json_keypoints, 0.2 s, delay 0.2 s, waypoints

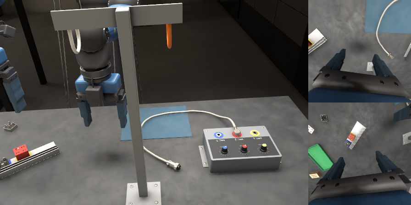R 638 41 218, 0 0 -100, 0 100 0, 94. L 546 239 118, 3 1 -100, -4 100 0, 82. Camera 1062 479 530, -82 -18 -55, -18 98 -5
{"right": {"points": [638.6, 40.7, 337.8, 638.4, -16.2, 217.8, 638.4, 97.8, 217.8]}, "left": {"points": [542.1, 238.2, 237.5, 543.4, 289.8, 117.8, 547.7, 187.9, 117.3]}}

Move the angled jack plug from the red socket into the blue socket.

{"right": {"points": [637.6, 41.1, 338.6, 637.6, -15.9, 218.6, 637.6, 98.1, 218.5]}, "left": {"points": [504.2, 318.5, 234.3, 507.3, 364.3, 114.8, 516.5, 275.8, 114.3]}}
